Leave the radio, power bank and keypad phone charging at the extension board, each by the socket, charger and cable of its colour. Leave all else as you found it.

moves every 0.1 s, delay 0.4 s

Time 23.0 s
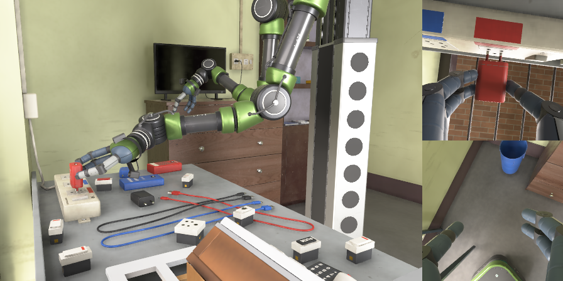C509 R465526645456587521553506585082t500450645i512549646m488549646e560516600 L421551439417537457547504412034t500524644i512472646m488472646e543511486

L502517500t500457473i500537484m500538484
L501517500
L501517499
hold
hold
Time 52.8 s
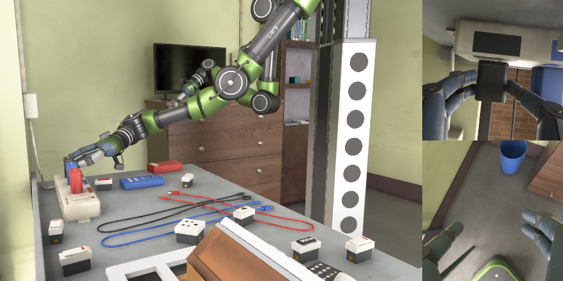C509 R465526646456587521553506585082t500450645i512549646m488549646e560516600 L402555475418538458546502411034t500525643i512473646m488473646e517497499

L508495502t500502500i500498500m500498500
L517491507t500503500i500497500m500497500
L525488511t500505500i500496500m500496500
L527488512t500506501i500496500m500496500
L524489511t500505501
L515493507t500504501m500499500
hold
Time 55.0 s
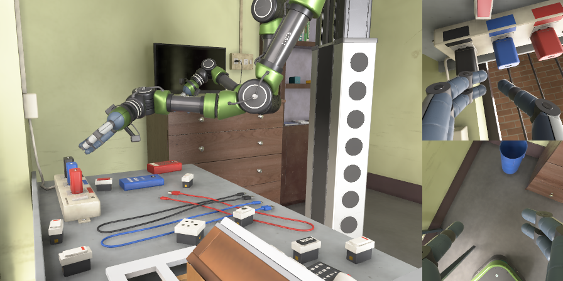C509 R465526645456587521553506585082t500450645i512549646m488549646e560516600 L415540469431561460530474408014t500516644i512484645m488484646e533507494

L509497462483521468500
L508501465484519467500i500491503
L507504467486517465500t500505502
L506507469488516464500
L506509470490515462500
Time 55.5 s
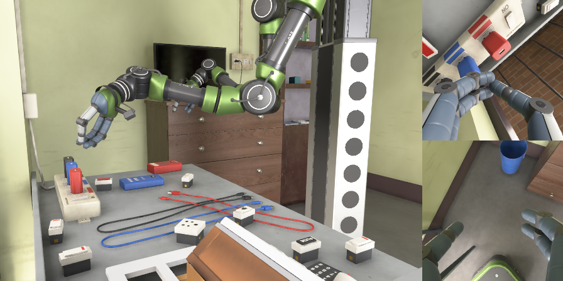C509 R465526645456587521553506585082t500450645i512549646m488549646e560516600 L419534451454581464483452414000t500504640i512494643m488495643e533507488

L505512471493514462500
L505515472495513463500
L505518474498512466500
L505520479500510473500
L505520483501508480500
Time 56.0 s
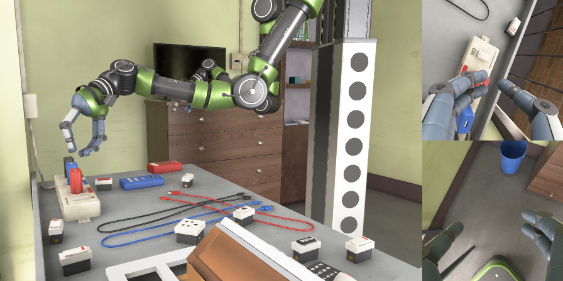C509 R465526645456587521553506585082t500450645i512549646m488549646e560516600 L423537435492588454434461436013t500516645i512485646m488486646e525503483

L503517490501505488500
L502513495
L501507499500501498500
L501503500
hold
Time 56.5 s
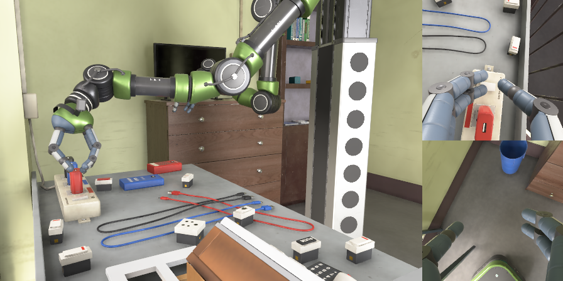C509 R465526645456587521553506585082t500450645i512549646m488549646e560516600 L425544426522584450414493449013t500516645i512485646m488486646e512493477

hold
hold
L501502500
L501506500
L501512500
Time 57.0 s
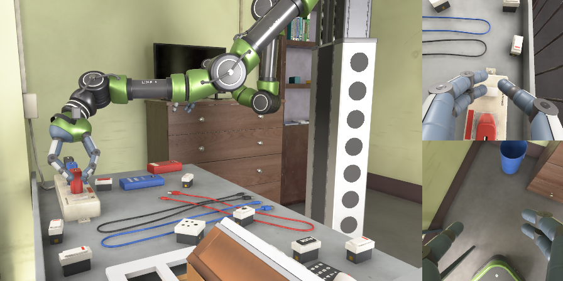C509 R465526645456587521553506585082t500450645i512549646m488549646e560516600 L426548424527582449412500452013t500516645i512485646m488486646e510491477

L501516500
L501516500
L501515500
L501512500
L501510500
L501508500
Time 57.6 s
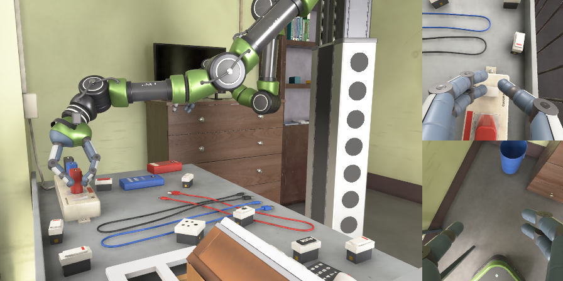C509 R465526645456587521553506585082t500450645i512549646m488549646e560516600 L425552424527582449412500452013t500516645i512485646m488486646e509490476

L501509500m500499501
hold
L501509500m500498502
Lm500498502
L502507500
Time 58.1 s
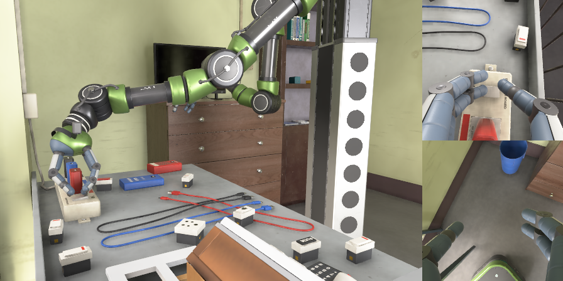C509 R465526645456587521553506585082t500450645i512549646m488549646e560516600 L425556424527582449412500452013t500516645i512485646m488486645e508488476

Lm500499502
hold
Lm500499503
hold
R502500503501500500500 L502506500t500509500i500491500m500488503
R504501509502500500500 L502503500t500518500i500482500m500477502
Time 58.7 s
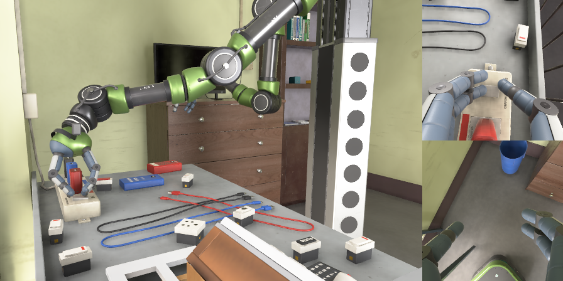C509 R465526646456587521553506585082t500450645i512549646m488549646e560516600 L425557424528582449412500452013t500516645i512485646m488485645e507487476

R508504522505501501500 L503497500t500524500i500476500m500464500
R513506537508502501500 L504488500t500525500i500474500m500454498
R519509554511503502500 L504478502500499502500i500482500m500473497
R524512567514503502500 L504470507499496504500m500495499
R526514571514503502500 L506471517499491508500m500507501
R524513568514503502500 L508475528498485514500m500508501
R520511556512503502500 L511482539498479520500
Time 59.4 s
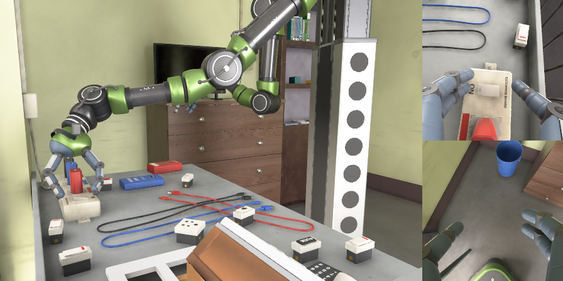C509 R467528652456586526554502584082t500450645i512549646m488549646e560516600 L425556424528582450412500452064t500539646i512462647m488454647e508489476

R515508541509502501500 L513486548498474525500
R510504525506502500500 L515489554499470528500
R505501512503501500500 L516490556500468529500m500501500
L517491556502467529500
L516492556505468530500
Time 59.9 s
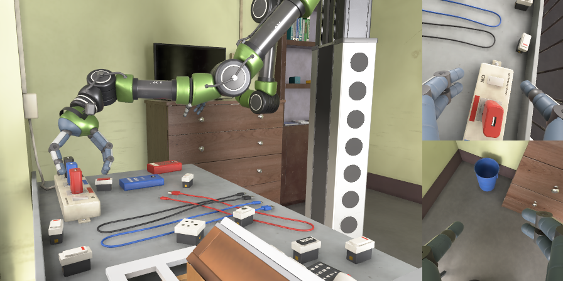C509 R476533680454578543557488581082t500450645i512549646m488549646e558516604 L427545432522585452421487440080t500549646i512452647m488451647e514495481

L516493556507469530500
L517494556510470531500
L517494556513472531500
L517494555516474531500
L517495554519477531500
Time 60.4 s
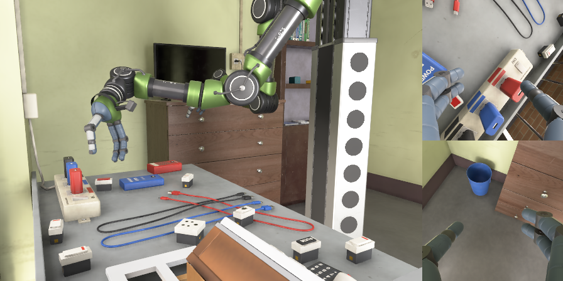C509 R478534687455576547558485580082t500450645i512549646m488549646e557516605 L433542454507591458462464415079t500549646i512452647m488452646e523502491

L517496552522480532500
L517497550524482532500
L516497549526483530500
L515497547528482527500
L514497545530481523500
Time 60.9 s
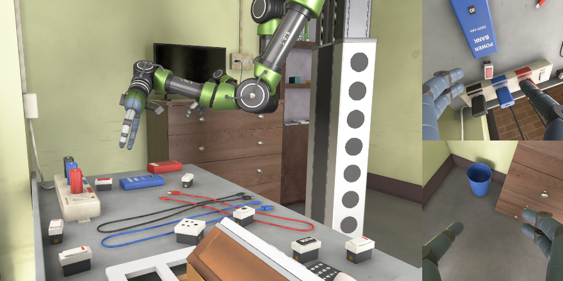C509 R478534687455576548558485580082t500450645i512549646m488549646e557516605 L439539480474593473520478405079t500549646i512452647m488452646e533507496

L513498543532479520500
L513498542534477516500
L512499541535476512500
L512499541535475508500
L512498540534474504500
